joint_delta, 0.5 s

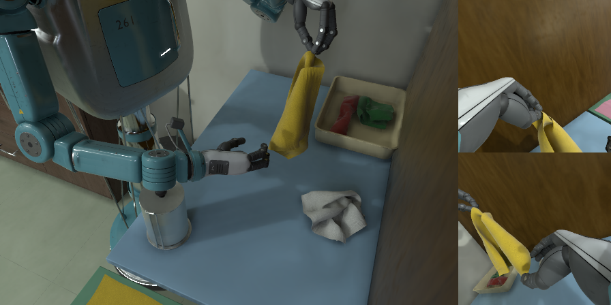R joints 13 13 -20 90 82 -44 11, 460 -10 1036, -14 95 -29, 99 15 3, 39, tips 15 21 124, 21 74 125, 4 75 125. L joints 42 35 -30 130 26 -83 63, 498 137 1228, 36 -40 -84, -93 -13 -34, 0, tips 12 -44 122, 20 -53 124, 4 -54 125. Torso joints 456. Base. Camera 791 -495 1582, -45 55 -70, 77 63 0

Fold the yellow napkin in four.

R422491484612322617673499t500500500i500499500m500498500 L525455465493423437542500t506479490i499515493m501508496 B500500500
